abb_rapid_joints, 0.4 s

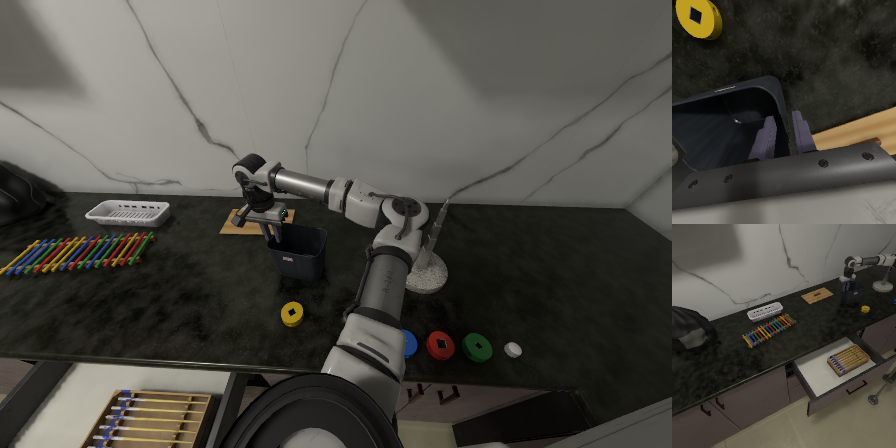R joints 42 93 -86 98 -87 96 -96, 755 52 986, -2 -5 -100, 46 88 -5, 24. Torso joints 682. Base. Head -14 43. Camera 251 -20 1479, 71 -17 -68, -24 -97 0
MoveAbsJ [42.3,93.5,-86.2,98.1,-86.6,96.1,-96.4], vmax, fine, tool0;
g_MoveTo 23.9;
Set_torso [681.8];
Set_base [0.0,0.0,0.0];
Set_head [-13.7,42.9];

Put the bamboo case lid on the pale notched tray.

MoveAbsJ [38.4,100.4,-84.3,86.6,-77.0,98.8,-92.2], vmax, fine, tool0;
g_MoveTo 28.8;
